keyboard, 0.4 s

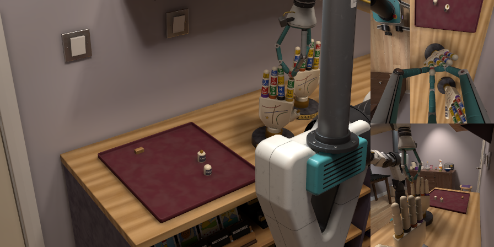R 317 612 1392, -5 100 3, -15 -4 99, 12, tips 0 -13 199, 11 6 199, -10 6 198. Base. Camera 873, 0 49 87, 100 1 0

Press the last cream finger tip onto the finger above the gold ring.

> f12 s1 x4 thumb 0 1 -1
